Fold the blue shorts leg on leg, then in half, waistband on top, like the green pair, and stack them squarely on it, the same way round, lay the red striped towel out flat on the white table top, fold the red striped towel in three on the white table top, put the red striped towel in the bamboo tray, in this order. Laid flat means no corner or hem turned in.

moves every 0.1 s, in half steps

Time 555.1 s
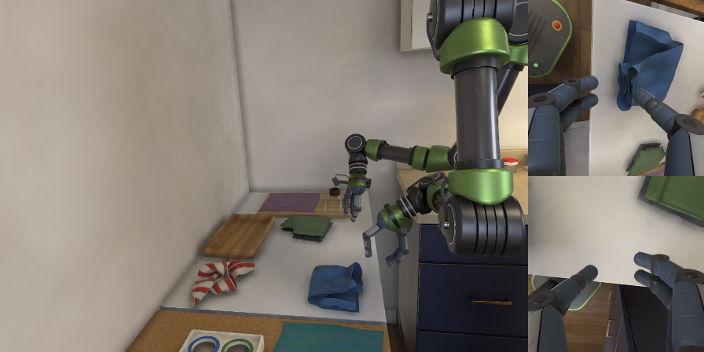C516 R565625554483598505497494600042t500470645i512529646m488529646e649571524 L570627481467594506407466516041t500530645i512471646m488472647e586566393

B507502547
B508503558
B510503566
B511503573
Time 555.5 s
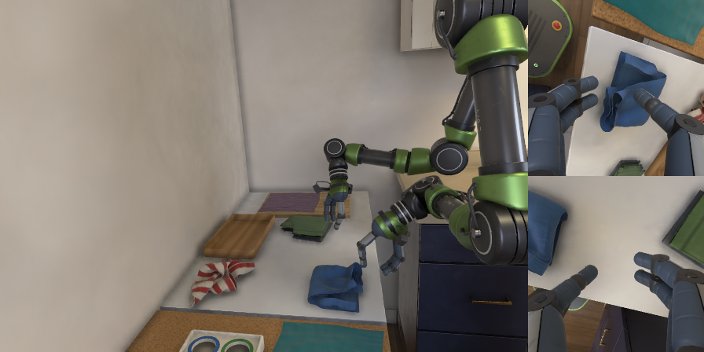C516 R546625540483598502480494598042t500470645i512529646m488529646e635571525 L563627469466594500406466499041t500530645i512471646m488472647e594566385

B511503576
B511504576
B510504573
B510503568
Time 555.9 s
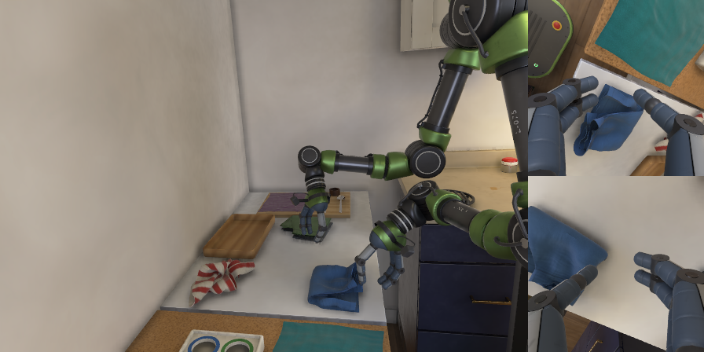C516 R526625517483599499459494591042t500470645i512529646m488529646e616571522 L558627452467594492408466479041t500530645i512471646m488472647e606566377

B508503560
B507502549
B505502537
B503501523
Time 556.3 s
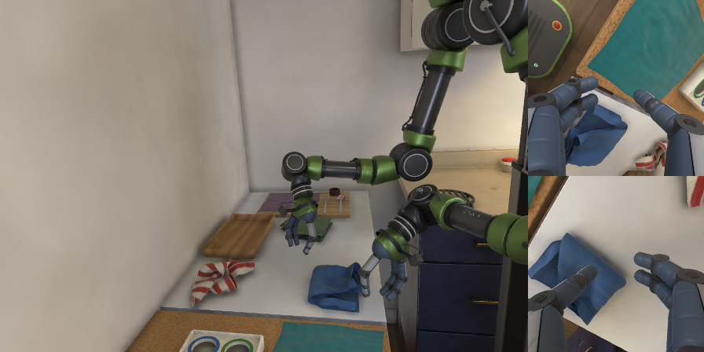C516 R516625501483599496447494585042t500470645i512529646m488529646e603571518 L557627441469594488412466466041t500530645i512471646m488472647e616566373

hold
hold
B500500500
R502500500
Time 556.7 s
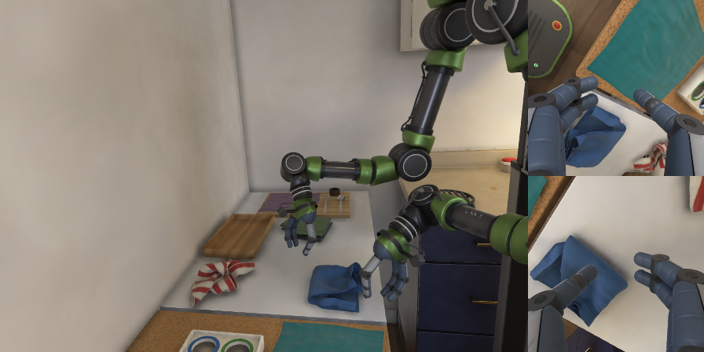C516 R516625501483598496446494584042t500470645i512529646m488529646e602571518 L557627440469594488412466466041t500530645i512471646m488472647e617566372

Re498488500 L500502500e500490502
Re498478500 Le499480504
R502500500e498466500 Le499468506
Re498458500 Le497462508
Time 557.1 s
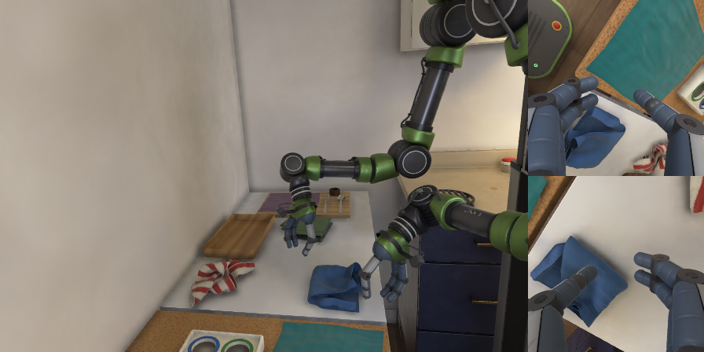C516 R516625500483599496446494584042t500470645i512529646m488529646e602569517 L557627440469594488412466466041t500530645i512471646m488472647e617564373

Re498454500 Le496458510
Re496454499 L504498501e496460510
R502498500e496460499 Le497466508
Re496472499 L502498500
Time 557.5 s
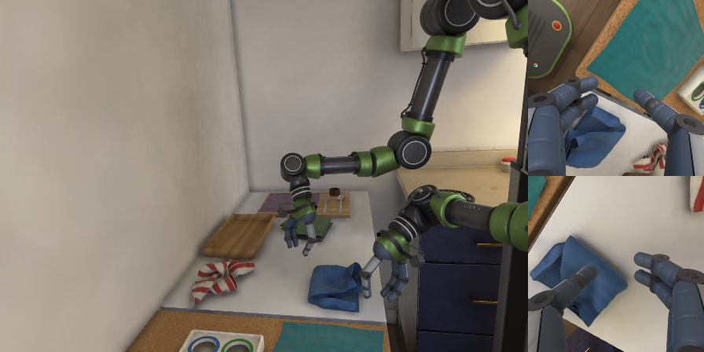C516 R516625501483599496446494584042t500470645i512529646m488529646e602562517 L557627440469594488412466466041t500530645i512471646m488472647e616558374

hold
hold
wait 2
R506504499502496498500t500495500i500505500m500505500
R512510498503490496500
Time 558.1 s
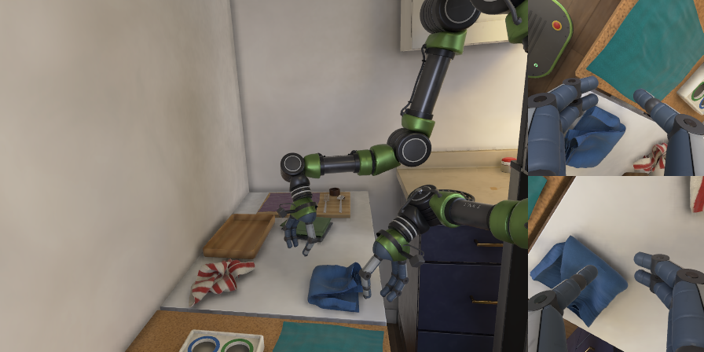C516 R516625501483599496446494584043t500469645i512529646m488529646e602560517 L557627440469594488412466466041t500530645i512471646m488472647e616556375

R519520495505480495500
R528528492508472491500
R532536491510464489500
R534540489512460488500
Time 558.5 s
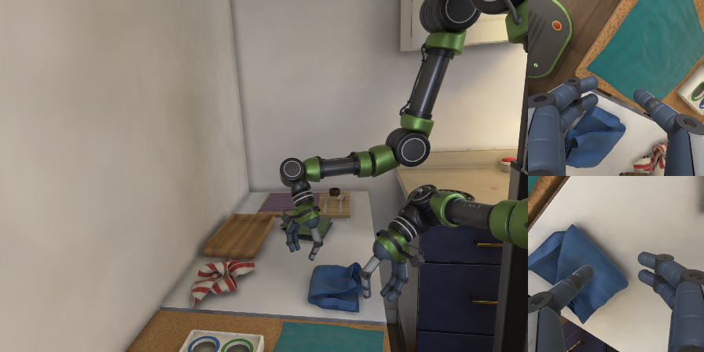C516 R519629500487599498435494576052t500465645i512534646m488534646e600559517 L557627440469594488412466466041t500530645i512471646m488472647e616556375

R532540491510458487500
R530538491508458487500
R528536492504458487500
R528534492500458486500
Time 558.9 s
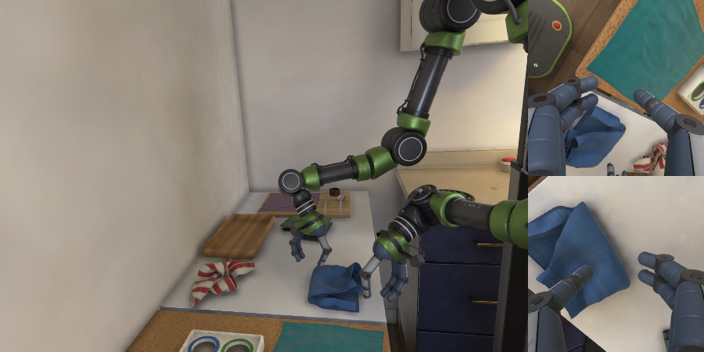C516 R524635498494600501420495560052t500465645i512534646m488534646e597558515 L557627440469594488412466466041t500530645i512471646m488472647e616556375

R525532494498458486500
R523532496496458485500
R519536497496458485500
R511540498496462487500
